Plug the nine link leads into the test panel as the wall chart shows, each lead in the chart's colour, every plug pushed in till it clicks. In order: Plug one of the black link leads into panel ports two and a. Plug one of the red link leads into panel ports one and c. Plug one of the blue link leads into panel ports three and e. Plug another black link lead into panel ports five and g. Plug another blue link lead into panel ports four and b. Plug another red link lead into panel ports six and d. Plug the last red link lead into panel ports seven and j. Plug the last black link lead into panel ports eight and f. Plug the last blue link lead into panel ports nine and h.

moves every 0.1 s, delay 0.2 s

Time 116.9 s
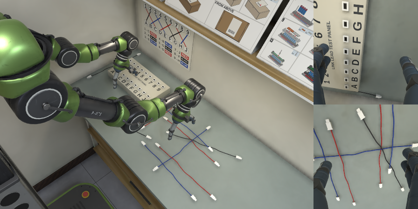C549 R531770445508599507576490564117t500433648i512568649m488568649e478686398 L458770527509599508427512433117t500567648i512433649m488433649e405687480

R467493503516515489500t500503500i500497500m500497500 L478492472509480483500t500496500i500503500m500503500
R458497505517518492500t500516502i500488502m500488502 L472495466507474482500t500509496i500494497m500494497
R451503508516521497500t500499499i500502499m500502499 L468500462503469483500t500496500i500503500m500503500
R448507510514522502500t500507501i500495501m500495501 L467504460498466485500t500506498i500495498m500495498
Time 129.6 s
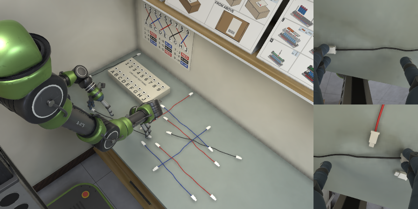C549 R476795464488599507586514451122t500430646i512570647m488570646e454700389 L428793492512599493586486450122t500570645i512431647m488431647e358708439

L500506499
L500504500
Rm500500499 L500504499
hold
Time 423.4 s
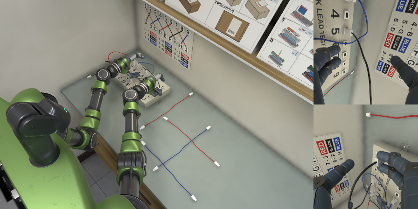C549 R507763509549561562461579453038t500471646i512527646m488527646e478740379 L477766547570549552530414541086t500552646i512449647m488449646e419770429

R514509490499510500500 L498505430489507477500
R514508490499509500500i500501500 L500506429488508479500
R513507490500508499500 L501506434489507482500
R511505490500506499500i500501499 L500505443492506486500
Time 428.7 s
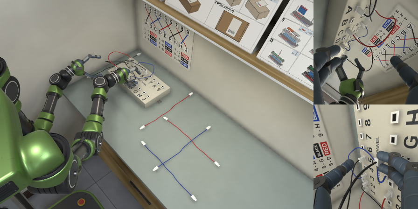C549 R474775535560561552454579460038t500471646i512527646m488527646e429754413 L420768550591523535499417556086t500552646i512449647m488449646e356782436

R506508492m500501501
R502506497
R500504498i500500501
R500502498
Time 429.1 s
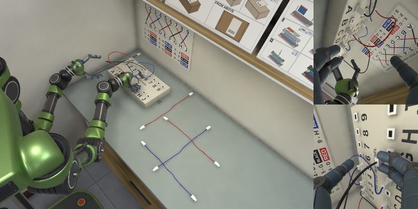C549 R478778531560560553454580460039t500471646i512527646m488527646e431758408 L420768550591523535499417556086t500552646i512449647m488449646e356782436

hold
hold
Rm500499500
R500499499
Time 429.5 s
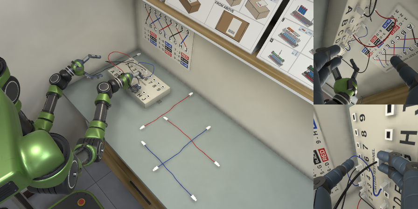C549 R478779531560560553455580460039t500471646i512527647m488528647e431759408 L420768550591523535499417556086t500552646i512449647m488449646e356782436

hold
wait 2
R501498498500499500500
hold
hold
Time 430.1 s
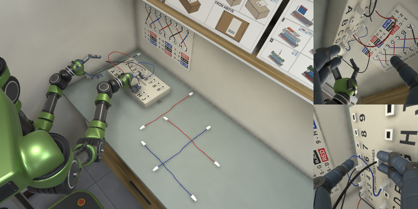C549 R478779531560560553455580460039t500471646i512527647m488527647e431759408 L420768550591523535499417556086t500552646i512449647m488449646e356782436

R501499499
hold
hold
Ri500500499
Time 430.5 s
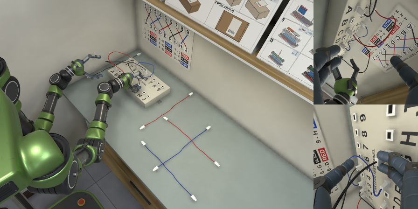C549 R478779531559560553455580460039t500471646i512527647m488527647e432759408 L420768550591523535499417556086t500552646i512449647m488449646e356782436

hold
hold
hold
hold
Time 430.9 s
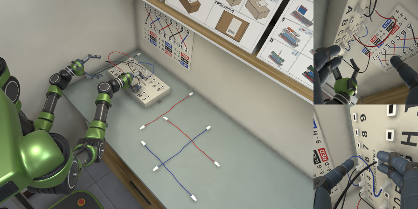C549 R478779531559560553455580460038t500471646i512527646m488527647e432759408 L420768550591523535499417556086t500552646i512449647m488449646e356782436

R499499497
hold
hold
Ri500499501
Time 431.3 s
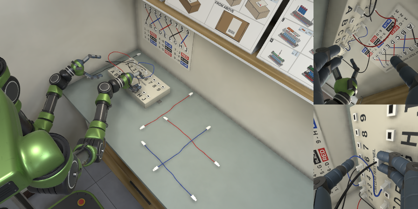C549 R478779531559560553455580460038t500471646i512527646m488527647e432759408 L420768550591523535499417556086t500552646i512449647m488449646e356782436

hold
hold
hold
hold
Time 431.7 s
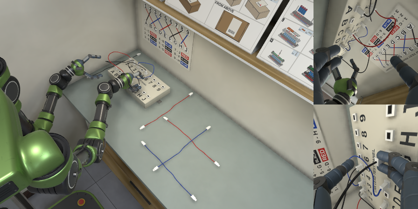C549 R478779531559560553455580460038t500471646i512527647m488527647e432759407 L420768550591523535499417556086t500552646i512449647m488449646e356782436

hold
R500500499
R501501499
R501502499i500500499
R500502499m500500499
R500503499i500501499
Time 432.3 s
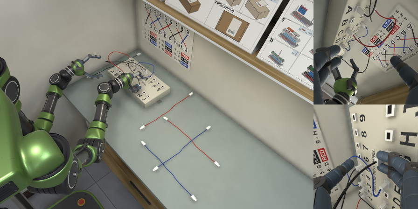C549 R478779531559560553455580460038t500471646i512526647m488527647e432759407 L420768550591523535499417556086t500552646i512449647m488449646e356782436

R499504498i500501500
R499505498m500501500
hold
Ri500502501m500502501
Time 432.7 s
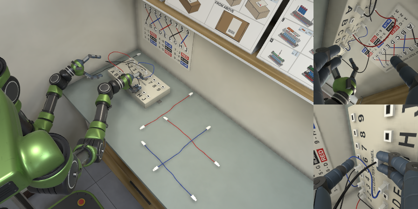C549 R478780531559560553455580460037t500471646i512526646m488526646e432759408 L420768550591523535499417556086t500552646i512449647m488449646e356782436

Ri500503501
hold
Ri500504502m500504502
Ri500505502
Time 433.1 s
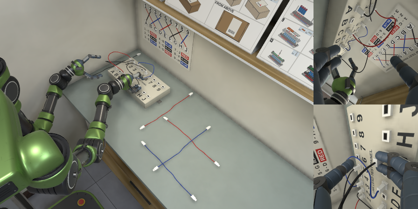C549 R478781531559560553455580460036t500471646i512524646m488525646e432759408 L420768550591523535499417556086t500552646i512449647m488449646e356782436

Rm500505502
Ri500506501
Rt500516500
Rt500524495
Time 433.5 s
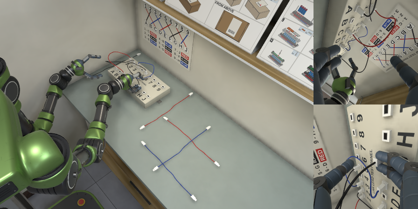C549 R478781531559560553455580460037t500471646i512525646m488525647e432759408 L420768550591523535499417556086t500552646i512449647m488449646e356782436

Rt500525494i500505501
Rt500524491
hold
hold
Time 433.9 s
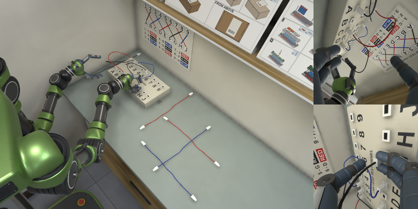C549 R478781531559560553455580460014t500494642i512525646m488525647e432759408 L420768550591523535499417556086t500552646i512449647m488449646e356782436

Ri500504501
hold
hold
hold
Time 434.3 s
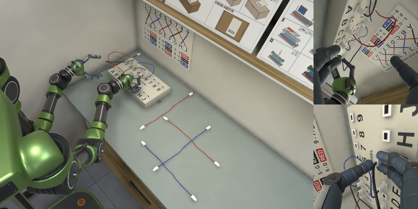C549 R478781531559560553455580460005t500504638i512526646m488526647e432759408 L420768550591523535499417556086t500552646i512449647m488449646e356782436

R502505499
R502508499
R502510498
R502512498
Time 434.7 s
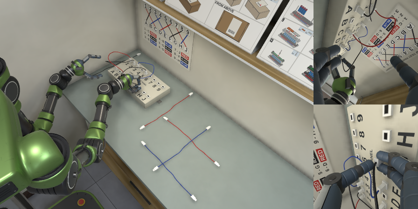C549 R478781531559560553455580460004t500505638i512526646m488526647e432759408 L420768550591523535499417556086t500552646i512449647m488449646e356782436

R502513498
R502514498
R503513499499500500500
R503512499
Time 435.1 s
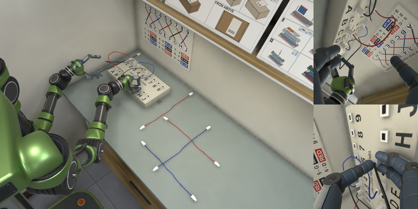C549 R478782530559560553455580460002t500505638i512524646m488524646e432759408 L420768550591523535499417556086t500552646i512449647m488449646e356782436

hold
hold
hold
hold
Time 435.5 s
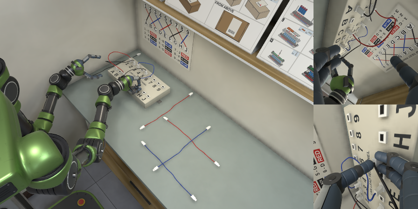C549 R478783531559561553455579459002t500504638i512523646m488523646e432759408 L420768550591523535499417556086t500552646i512449647m488449646e356782436

R502503498t500464508i500501501m500501501
R502499498t500454508i500511502m500511501
R501497498t500442503i500523501m500523500
R500496497t500463499i500537499m500537499
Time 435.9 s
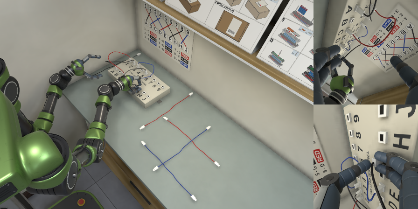C549 R478783530559561553455579459014t500490643i512522646m488522646e432759408 L420768550591523535499417556086t500552646i512449647m488449646e356782436

R498498495t500483499i500539497m500539497
R497499495t500497501i500534496m500534496
R497500495t500502501i500522497m500522497
R496502495i500518498
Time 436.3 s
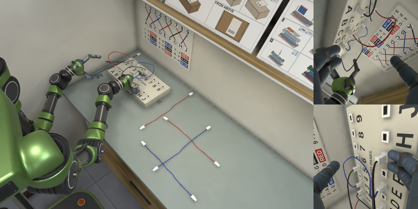C549 R478781530559561553455580460084t500446644i512547646m488547646e432759407 L420768550591523535499417556086t500552646i512449647m488449646e356782436

R496500494
R496496495m500514498
R497489495i500513498
R497482496m500509499
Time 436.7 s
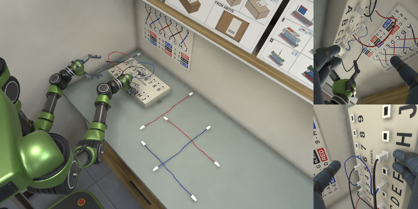C549 R477779529559561553455580459090t500447645i512555646m488555645e431760406 L420768550591523535499417556086t500552646i512449647m488449646e356782436

R498476496i500505499m500505500
R499473497i500493502m500493502
R500479498i500487502m500488502
Ri500487502m500487502
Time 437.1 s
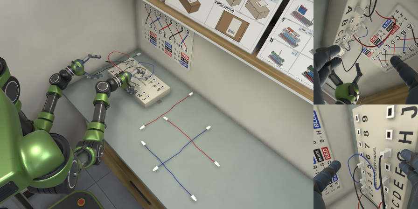C549 R476774529559561553455579459100t500447645i512565644m488565644e431761406 L420768550591523535499417556086t500552646i512449647m488449646e356782436

R500495499
hold
hold
hold
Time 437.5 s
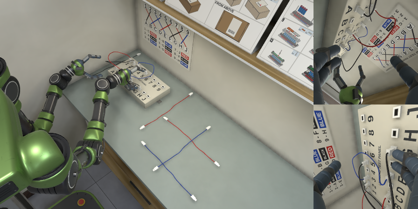C549 R476770528559561553455579459087t500447645i512552646m488552647e431760406 L420768550591523535499417556086t500552646i512449647m488449646e356782436

hold
hold
R500500499
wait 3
R499492494506497500500t500496500i500504500m500504500 L502497494502501502500t500505499i500495499m500495500
R498486487513494500500t500488500i500512500m500512500 L506495489504503504500t500513499i500487499m500487500
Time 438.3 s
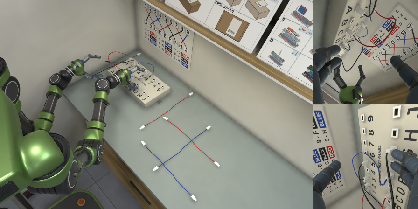C549 R476770529559561553455579459087t500447645i512551647m488551647e431760406 L420768550591523535499417556086t500552646i512449647m488449646e356782436

R500478474521488499500t500483500i500517500m500517500 L511493482508506508500t500517500i500483500m500482500
R503473461525483498500i500514500 L515491476512509511500i500486500
R508472447524479496500 L518490471516512515500
R511474438519476493500 L521489468518513517500
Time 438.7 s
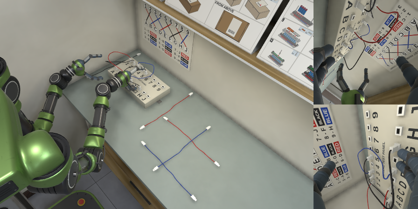C549 R476766525555552566458585468113t500434646i512564647m488564647e431765400 L422767547591526533506415552114t500566645i512435647m488435647e356782436

R514479431512476489500m500501500 L522491466519514519500
R514483431506478486500 L521492467519514519500
R511489444502484488500 L516495474515512516500
R508492460501489491500 L510497483510509511500
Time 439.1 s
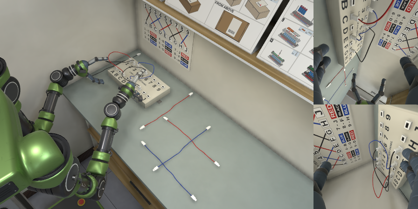C549 R480757506538533586472593476122t500430645i512569647m488569647e434777376 L429764537589538526529410532122t500570646i512431647m488431646e357782435

R505494474501494494500 L506498489507506507500
R505496480500496495500 L504499492505504505500
R504497482499497496500 L504498492504504504500
R505497481499496496500 L504498492504504504500
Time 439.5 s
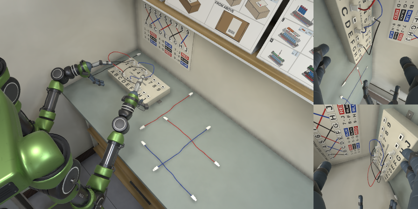C549 R482755493530529591485596475122t500430645i512569647m488569647e434781361 L432763531586546523543412517122t500570646i512431647m488431646e357782437

R505497481499496496500 L504498492504504504500
R505498481499496497500 L504499491505503504500
R505498478498496496500 L505499490506504506500
R510498461497494492500 L509499484509507510500
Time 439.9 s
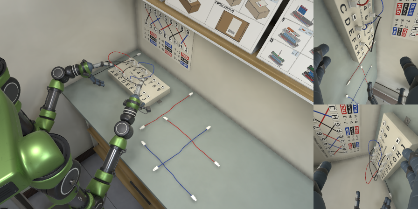C549 R484755487528528592491596474122t500430645i512569647m488569647e433782357 L434763529584549521548413511122t500570646i512431647m488431646e358782437

R516498443495492488500 L513499477513511514500
R522499429492492486500 L515500472516513517500
R524500424488492486500 L515501469517514518500
R526502425483495488500 L513502469516515518500
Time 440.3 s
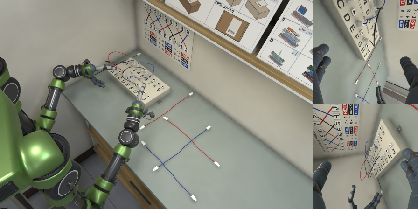C549 R488754475524529593501595470122t500430645i512569647m488569647e431783350 L437763524580557520558419498122t500570646i512431647m488431646e358782438

R529504427478497491500 L512503470515515518500
R533507429473502495500 L511504472515514518500
R537508431469506499500 L510504472515514517500
R540510435467511505500 L509504473513513515500
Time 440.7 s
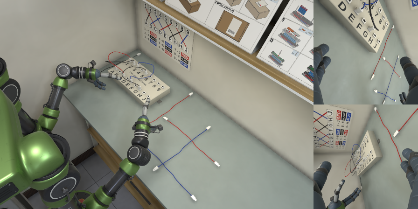C549 R496755451523543587516587453122t500430645i512569647m488569647e426783343 L441765514570569520571435473122t500570646i512431647m488431646e360782439

R542509438468516509500 L507503475511512514500
R544509443470521513500 L506503478510511512500
R544508446474524516500 L505503480509510511500
R544508448478527517500 L504503482508509509500
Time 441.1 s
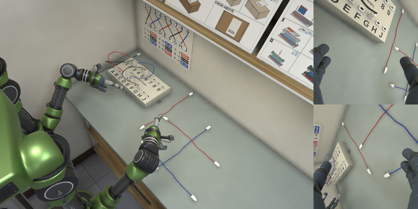C549 R509759429529571564506566425122t500430645i512569647m488569647e432783347 L444766506560577521576453455122t500570646i512431647m488431646e362782441

R543507449481528518500 L504502483507508508500
R541507450484530518500 L503502484506507507500
R540506450486531518500 L502502485505506507500
R538506449488532518500 L502501485505506506500
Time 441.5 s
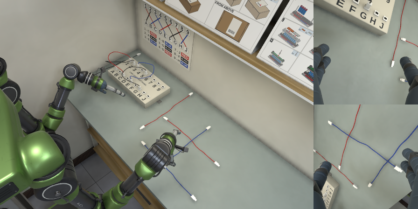C549 R524763412528589535471543414122t500430645i512569647m488569647e445781352 L446767500554581523575466443122t500570646i512431647m488431646e364781441

R536505449490531518500 L502501486504506506500
R530504454492528515500 L502500488504505505500
R523503463494522511500 L501500491503504503500
R513501477497514507500 L500500494
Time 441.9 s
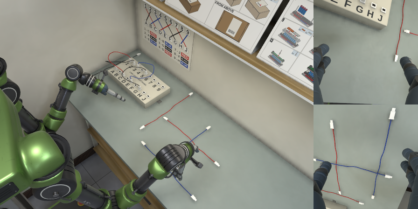C549 R536765395517597515436522427122t500430645i512569647m488569647e457777355 L447768495550584524573475437122t500570646i512431647m488431646e365781441

R506500489
hold
hold
hold
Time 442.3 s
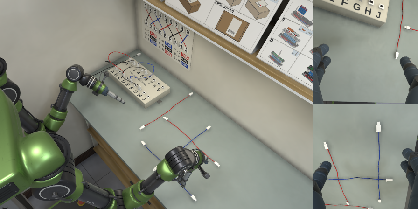C549 R541766387510599510423514437122t500430645i512569647m488569647e464775355 L447768494549584524572478434122t500570646i512431647m488431646e365781441

hold
hold
R498500500
R498500501 L499500501
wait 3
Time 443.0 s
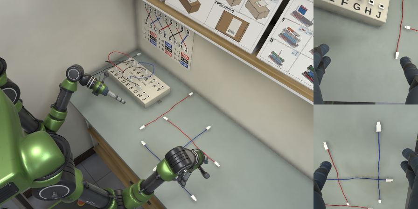C549 R541766387510599509423514437122t500430645i512569647m488569647e464775355 L447769494549584524572477434122t500570646i512431647m488431646e365781441

hold
B500504500
B500516500
B500531501
R496497503499500499500 B500546501
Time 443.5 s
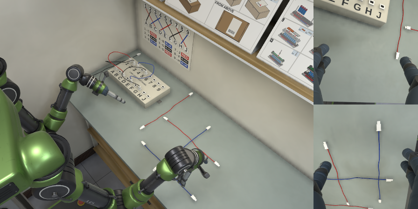C549 R541767388510599509423514437122t500430645i512569647m488569647e463775355 L447768494548584524572478434122t500570646i512431647m488431646e365781441

L494501504499500500500 B500555502
L496500502 B499560502
B499559502
B500553501
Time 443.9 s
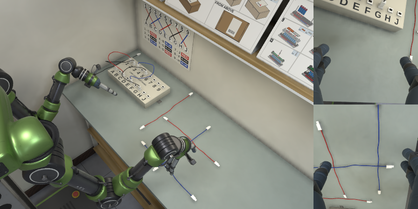C549 R527766404511599509424514437122t500430645i512569647m488569647e452775368 L433769510548584524572477435122t500570646i512431647m488431646e354781454

B500542501
B500528501
B500513501
hold
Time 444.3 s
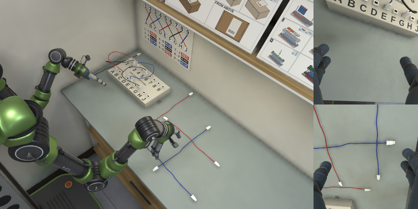C549 R513766420511599508424514437122t500430645i512569647m488569647e438775385 L418769526548584524572477435122t500570646i512431647m488431646e339781471

hold
hold
hold
hold
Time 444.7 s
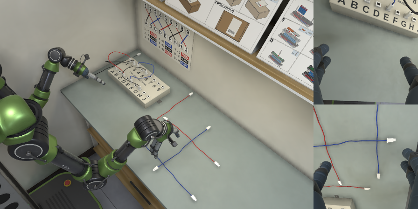C549 R513766420511599509424514437122t500430645i512569647m488569647e435775388 L418768526548584525572478435122t500570646i512431647m488431646e337781473

hold
hold
hold
R500513498
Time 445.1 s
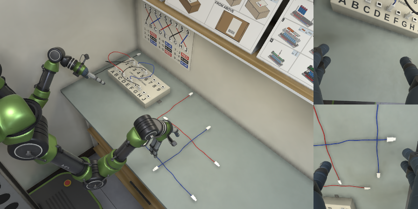C549 R512766421511599509424514436122t500430645i512569647m488569647e435775388 L417769527548584524573478435122t500570646i512431647m488431646e337781473

R500527498501500499500
R500546497501500498500
R500557496502500497500
R500557496501500499500
